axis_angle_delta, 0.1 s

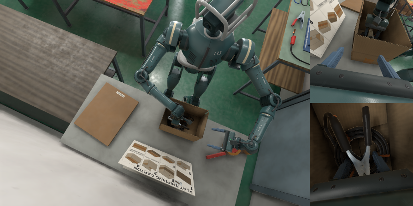R 480 -32 45, 1 14 -99, 100 -7 0, 58. L 552 183 177, -6 -84 -53, -100 6 1, 92. Base. Camera 761 -148 1162, -31 -6 -95, -28 96 3

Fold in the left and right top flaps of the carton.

right position: 0.0 0.0 1.8
left position: 0.0 0.0 0.0
